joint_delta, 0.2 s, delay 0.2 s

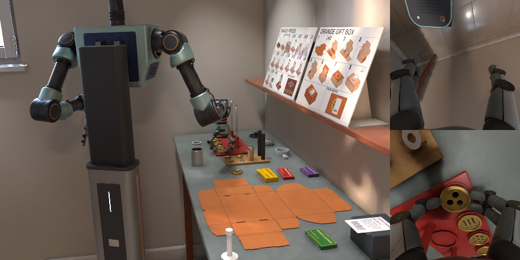R joints -7 25 97 24 -89 -85, 379 -369 17, 0 0 -100, 4 100 0, 48, tips 0 -33 131, 12 32 131, -12 31 131. L joints -44 6 137 4 -85 -85, 218 249 81, 14 0 -99, 0 100 0, 126, tips 0 75 145, 12 -74 147, -12 -74 147. Torso joints 889. Base. Camera -1563 -746 645, 94 25 -25, 25 -97 -4

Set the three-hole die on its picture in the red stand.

R501500499500500500507t500497505i500504505m500504505 L501498500498499498500 B500500500
